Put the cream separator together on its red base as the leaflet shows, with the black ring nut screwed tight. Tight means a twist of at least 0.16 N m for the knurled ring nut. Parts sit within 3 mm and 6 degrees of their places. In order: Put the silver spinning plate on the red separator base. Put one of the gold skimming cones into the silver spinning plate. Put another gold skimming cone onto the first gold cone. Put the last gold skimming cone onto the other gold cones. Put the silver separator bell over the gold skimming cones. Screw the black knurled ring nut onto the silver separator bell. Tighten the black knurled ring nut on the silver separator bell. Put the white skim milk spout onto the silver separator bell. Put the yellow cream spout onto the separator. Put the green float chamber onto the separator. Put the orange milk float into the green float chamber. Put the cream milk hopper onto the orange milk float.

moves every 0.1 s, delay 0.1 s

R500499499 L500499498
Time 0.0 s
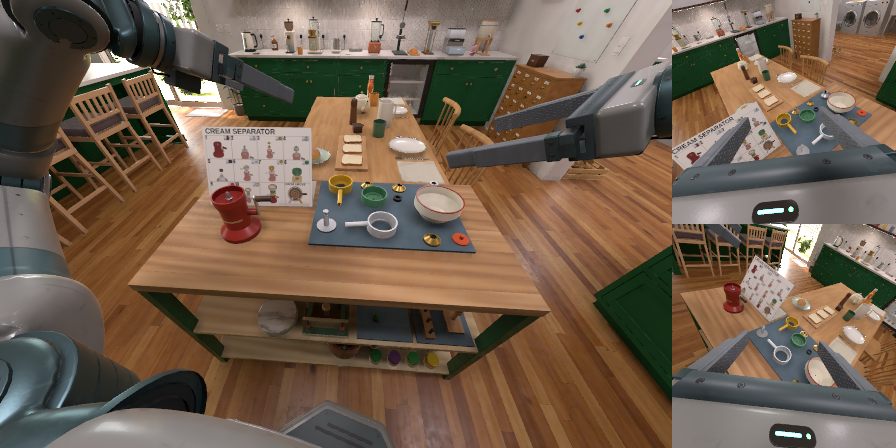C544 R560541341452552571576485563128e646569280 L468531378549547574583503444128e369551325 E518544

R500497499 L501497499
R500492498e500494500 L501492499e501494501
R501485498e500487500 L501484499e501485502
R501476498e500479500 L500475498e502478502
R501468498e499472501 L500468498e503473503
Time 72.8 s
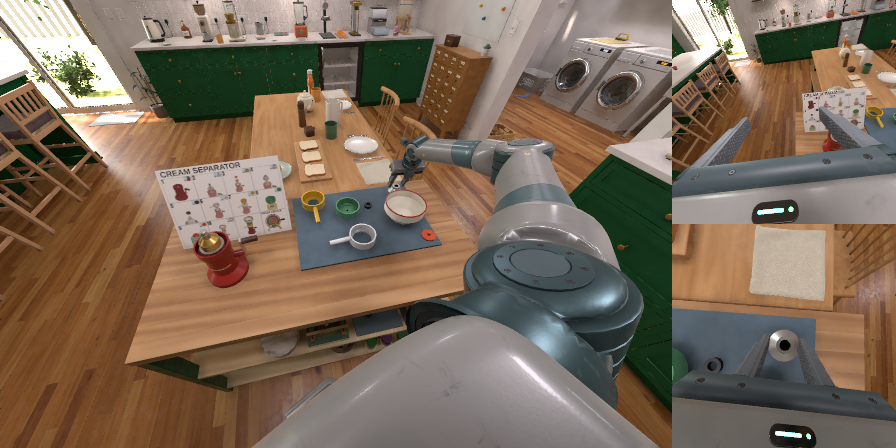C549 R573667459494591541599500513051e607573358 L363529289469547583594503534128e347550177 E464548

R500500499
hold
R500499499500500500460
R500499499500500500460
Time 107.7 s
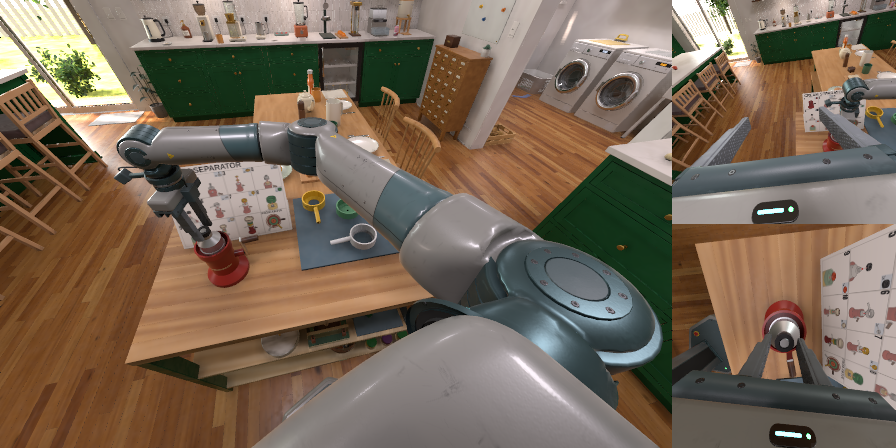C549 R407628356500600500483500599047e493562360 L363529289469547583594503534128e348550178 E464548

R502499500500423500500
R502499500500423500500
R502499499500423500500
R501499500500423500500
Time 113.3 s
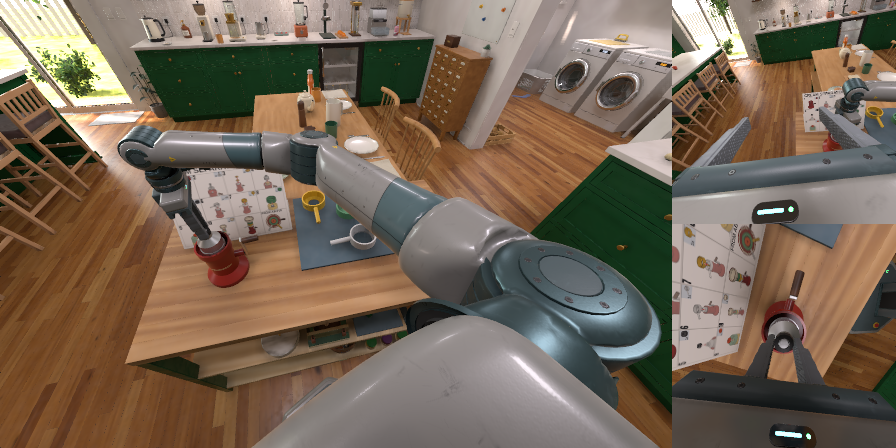C549 R407629356500600500541500409035e493569359 L363529289469547583594503534128e348550177 E464548

R502499499500500501512
hold
hold
R501498500500500500500
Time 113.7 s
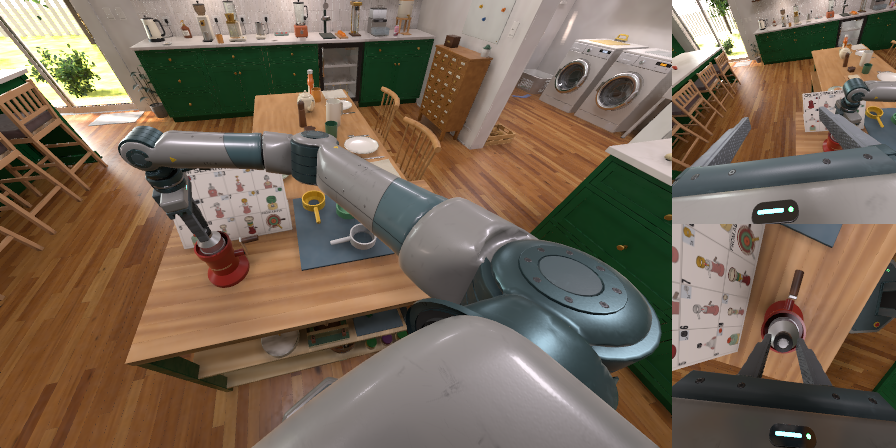C549 R408629355500600500541500409047e493569359 L363529289469547583594503534128e348550178 E464548

R501499501500496500500
R501499500500477500500
R501499500500455500500
R502499500500436500500
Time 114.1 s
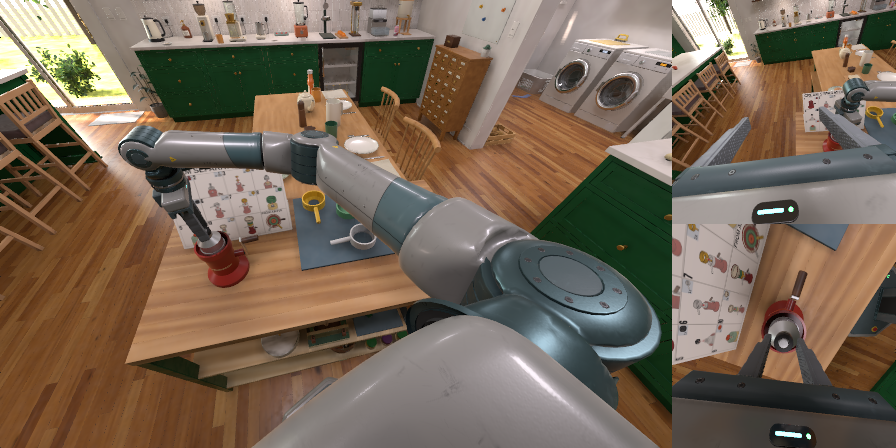C549 R407629355500600500550500414047e493569359 L363529289469547583594503534128e348550178 E464548

R502498500500427500500
R502499500500424500500
R502498500500423500500
R502499500500423500500
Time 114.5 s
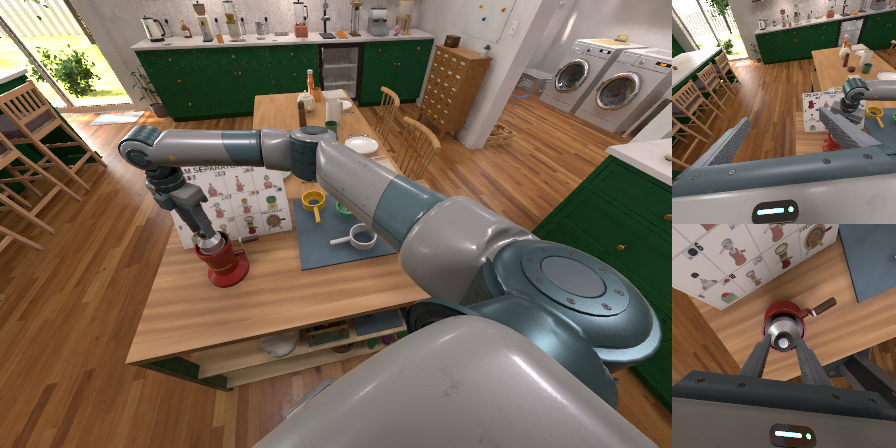C549 R407629356500600500596500471047e493567359 L363529289469547583594503534128e348550178 E464548

R502499499500423500500
R501499499500423500500
R501499500500422501500
R501499500500422500500
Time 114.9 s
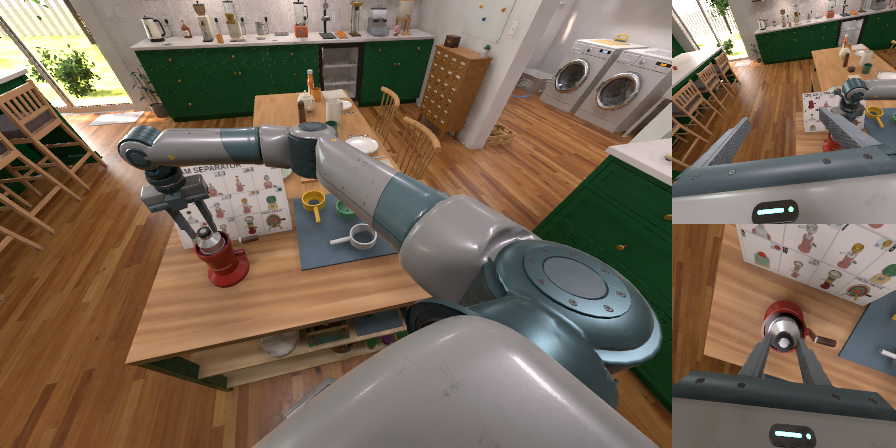C549 R407629356500600500581500559047e493564359 L363529289469547583594503534128e348550178 E464548

R502498500500422500500
R502498499500423500500
R502499499500426500500
R502499500499446500500
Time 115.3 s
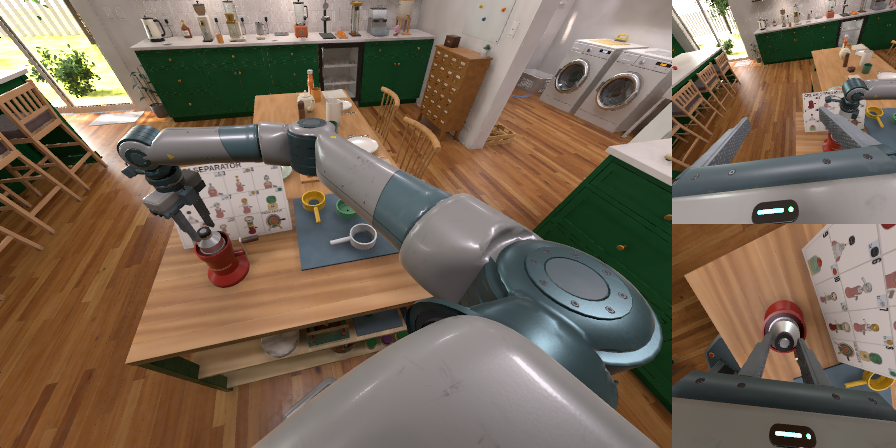C549 R407629355501600500512500599047e493562360 L363529289469547583594503534128e348550178 E464548

R502499500499468500500
hold
hold
hold
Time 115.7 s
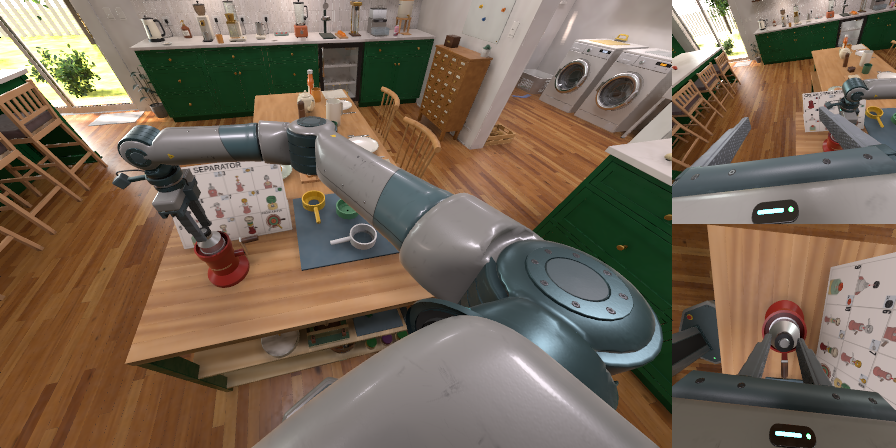C549 R408629356501600500484501599047e493562360 L363529289469547583594503534128e348550178 E464548

R501499499500500500460
R501499499500500500460
R501499499500500500460
R501499499500500501490
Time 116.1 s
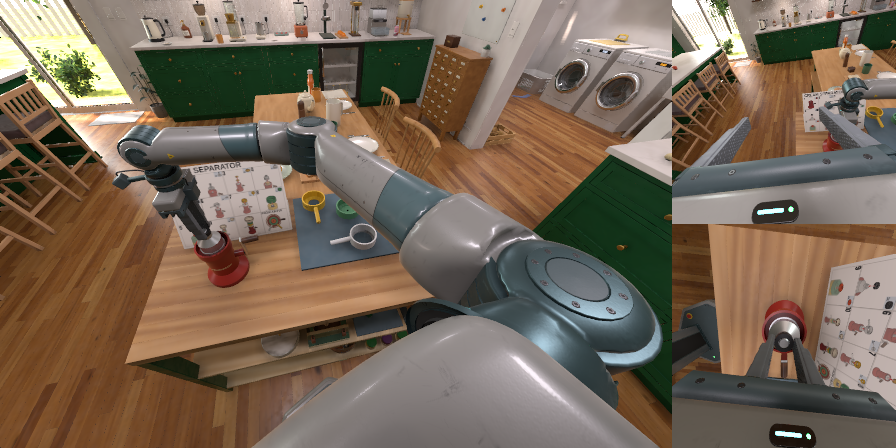C549 R407629356501600500484501599034e492562360 L363529289469547583594503534128e348550178 E464548

R501499499500503501490
R501499499500522501490
R501499499500543500500
R501499499500561500500
R501499499500570500500
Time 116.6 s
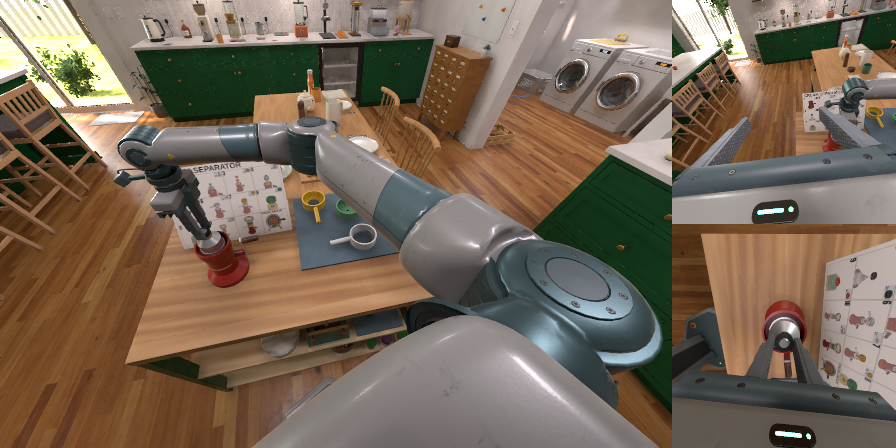C549 R407629355500600500509500600034e493563360 L363529289469547583594503534128e348550177 E464548

R502499500500573500500e498509498
R502499500500574500500
R502499500500574500500
R502499500500575500500
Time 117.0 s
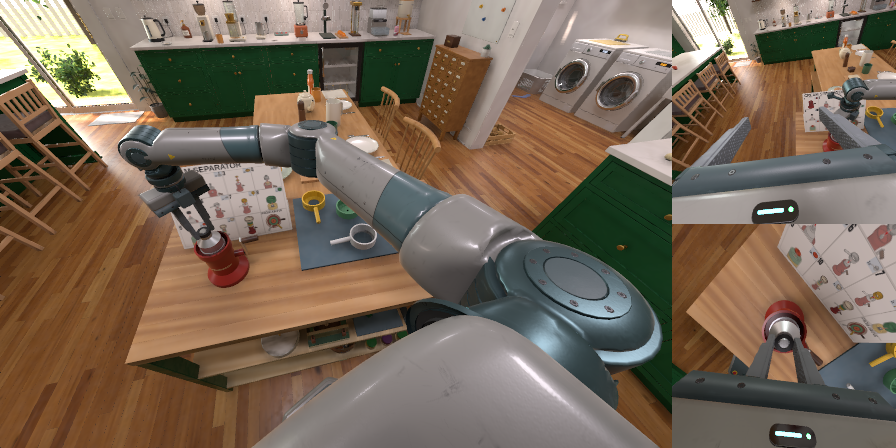C549 R407629355500600499568500573034e493564360 L363529289469547583594503534128e348550177 E464548

R502499500500575500500
R502499500500575500500
R502499500500575499500
R502499499500573499500
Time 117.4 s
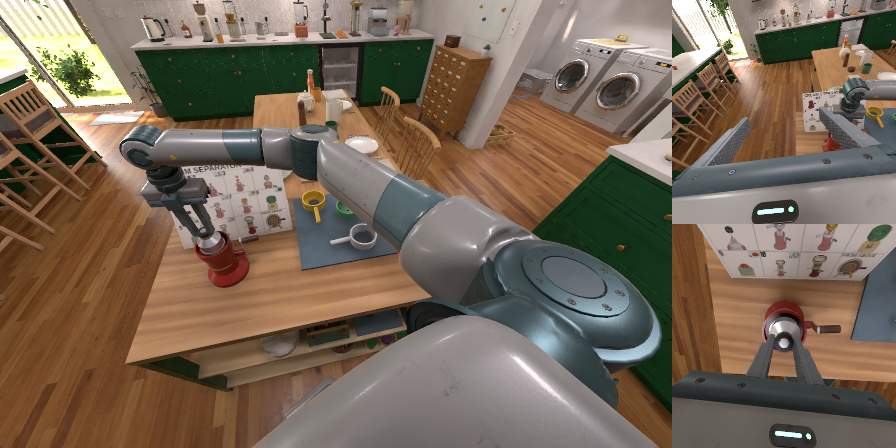C549 R407629356499600499600501502034e493566360 L363529289469547583594503534128e348550178 E464548

R502499499500563499500
R502499499500550499500
R502499500500536500490
R502499500500523500490
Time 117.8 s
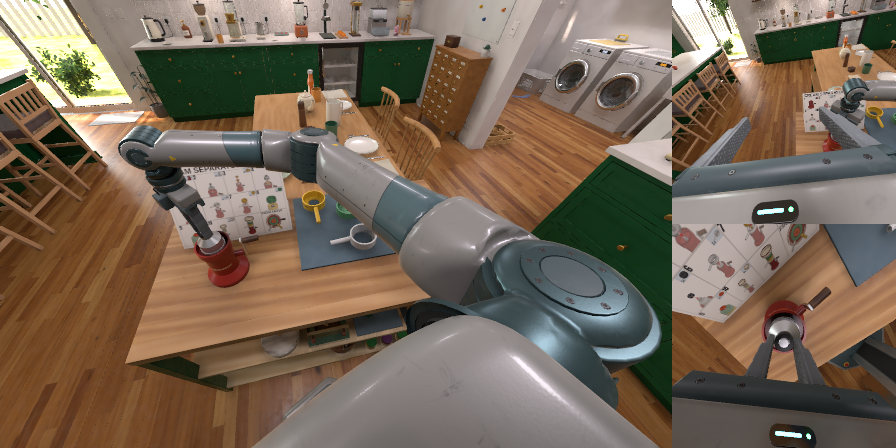C549 R407629356500600500579500439035e493568359 L363529289469547583594503534128e348550178 E464548

R502499500500513500490
hold
hold
hold
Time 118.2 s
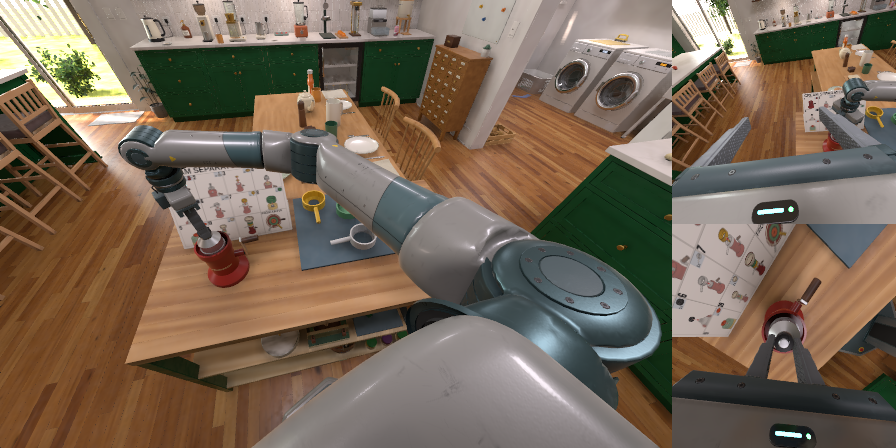C549 R407629356500600500566500425034e493568359 L363529289469547583594503534128e348550178 E464548

hold
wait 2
R502499499500502500513
hold
hold
